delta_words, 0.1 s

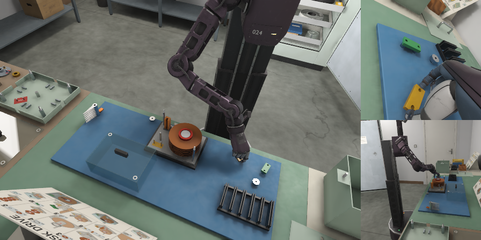R 275 775 515, 0 100 0, 38 0 -92, 25, tips 13 14 104, 13 66 105, 5 37 56, -8 33 50, -18 33 45. Base. Camera 799, 4 74 67, 100 -5 0

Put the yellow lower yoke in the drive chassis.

R left 1 up 10 tipaway 0 close 15t501512498i501488499m500500499r500500499l500500499 B500500500
